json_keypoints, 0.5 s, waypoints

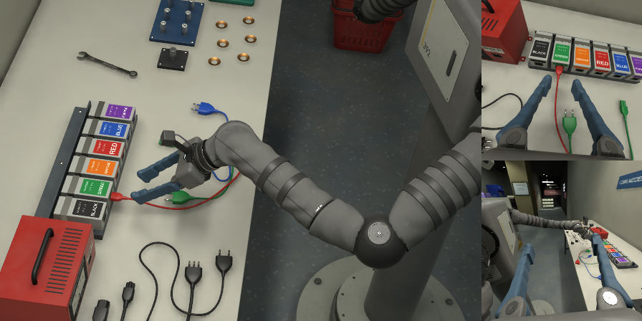R 248 -285 375, 39 92 -7, 92 -37 15, 124. L 732 67 71, 70 -24 -67, -33 -95 0, 45. Camera 834 1158 1361, -18 -65 -74, -98 20 6
{"right": {"points": [201.0, -395.3, 383.1, 181.6, -258.0, 364.0, 313.4, -312.0, 385.4]}, "left": {"points": [648.2, 96.3, 151.6, 721.9, 36.9, 71.0, 742.8, 98.0, 71.0]}}

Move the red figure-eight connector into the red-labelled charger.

{"right": {"points": [201.0, -395.3, 383.0, 181.6, -258.1, 364.0, 313.4, -312.0, 385.4]}, "left": {"points": [693.6, 88.9, 114.7, 769.3, 34.6, 34.2, 786.7, 87.3, 34.1]}}
